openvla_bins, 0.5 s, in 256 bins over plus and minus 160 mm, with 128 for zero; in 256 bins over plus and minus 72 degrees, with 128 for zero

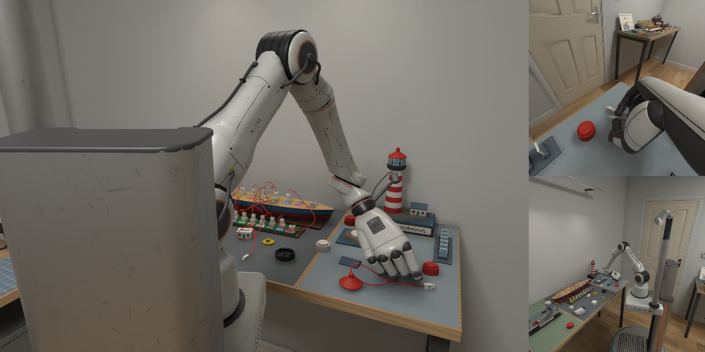R 378 250 930, 53 81 23, -2 29 -96, 0, tips 24 53 154, 26 79 157, 9 63 93, -14 60 83, -31 58 75. Base. Camera 534, -2 -96 -29

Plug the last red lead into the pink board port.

122 130 136 128 128 128 0 128 128 128 128 128 128 128 127 129 128 128 129 128 128 129 128 128 128
